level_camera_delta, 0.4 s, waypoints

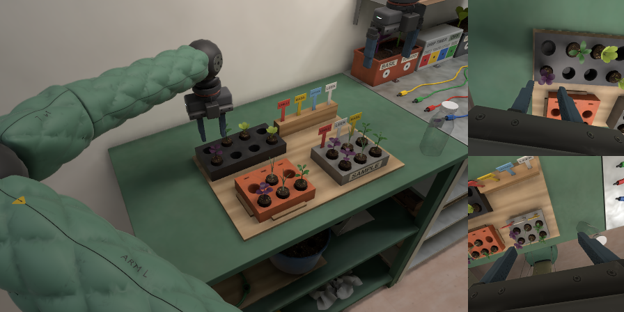R 364 372 771, 0 100 0, 93 0 38, 110. L -88 519 683, 0 100 -1, 95 0 30, 43. Camera 670, -4 66 75, 100 6 0

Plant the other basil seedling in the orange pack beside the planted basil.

R500500500 L501587500501500501500
